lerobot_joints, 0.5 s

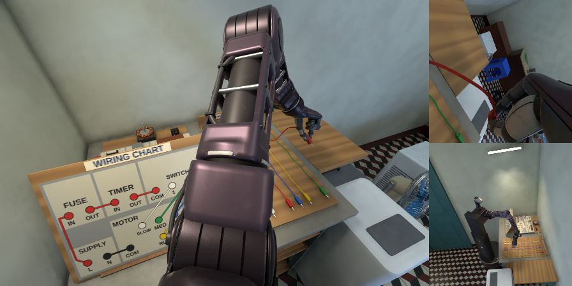R joints 0 119 -110 80 130 -41 79, -156 -627 183, -32 36 -88, -83 -55 7, 2, tips 13 28 104, 15 47 105, 6 38 53, -8 35 47, -19 35 42. Torso joints 694. Base. Head -80 42. Camera 63 -86 602, 13 -73 -67, -98 -17 0
{"j1.pos": -0.5, "j2.pos": 118.9, "j3.pos": -109.6, "j4.pos": 80.0, "j5.pos": 129.7, "j6.pos": -41.0, "j7.pos": 78.7, "grip.pos": 2, "thumb_x.pos": 12.7, "thumb_y.pos": 28.3, "thumb_z.pos": 103.7, "index_x.pos": 14.7, "index_y.pos": 47.3, "index_z.pos": 105.4, "middle_x.pos": 5.6, "middle_y.pos": 37.9, "middle_z.pos": 52.9, "ring_x.pos": -8.4, "ring_y.pos": 35.2, "ring_z.pos": 47.3, "little_x.pos": -18.6, "little_y.pos": 35.5, "little_z.pos": 42.5, "t1.pos": 694.5, "forward.pos": 0.0, "left.pos": 0.0, "turn_left.pos": 0.0, "pan.pos": -80.0, "tilt.pos": 42.0}

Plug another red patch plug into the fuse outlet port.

{"j1.pos": -6.0, "j2.pos": 129.8, "j3.pos": -104.8, "j4.pos": 80.6, "j5.pos": 128.3, "j6.pos": -33.0, "j7.pos": 90.3, "grip.pos": 0, "thumb_x.pos": 15.1, "thumb_y.pos": 42.1, "thumb_z.pos": 98.8, "index_x.pos": 16.2, "index_y.pos": 33.3, "index_z.pos": 99.3, "middle_x.pos": 5.6, "middle_y.pos": 37.9, "middle_z.pos": 52.8, "ring_x.pos": -8.4, "ring_y.pos": 35.8, "ring_z.pos": 46.7, "little_x.pos": -18.2, "little_y.pos": 35.0, "little_z.pos": 42.7, "t1.pos": 694.5, "forward.pos": 0.1, "left.pos": 0.0, "turn_left.pos": 0.0, "pan.pos": -80.0, "tilt.pos": 42.0}
